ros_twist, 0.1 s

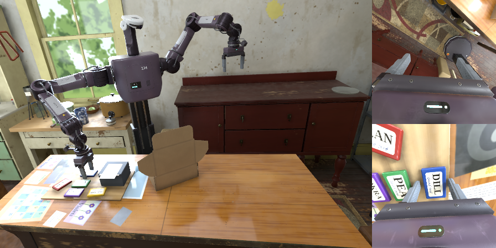R 355 -418 23, 0 0 -100, -87 49 0, 66. L 366 489 454, 0 0 -100, 0 -100 0, 110. Base. Camera 1502 -284 743, -84 33 -42, 40 92 -7

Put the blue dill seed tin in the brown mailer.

right_twist: {linear: {x: 0.000, y: 0.000, z: 0.000}, angular: {x: 0.00, y: 0.00, z: 0.00}}
right_gripper: {position: 0.026}
left_twist: {linear: {x: 0.004, y: 0.003, z: -0.002}, angular: {x: 0.00, y: 0.00, z: 0.00}}
left_gripper: {position: 0.110}
cmd_vel: {linear: {x: 0.000, y: 0.000}, angular: {z: 0.00}}
